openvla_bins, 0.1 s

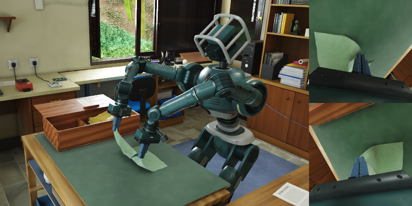R -194 126 1528, -24 95 17, 78 9 62, 2. L -59 233 1375, -32 90 29, -78 -7 -62, 2. Base. Camera 764, 3 -95 -32

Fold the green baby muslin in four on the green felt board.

125 131 127 128 128 129 0 125 131 127 127 129 128 11 128 128 128
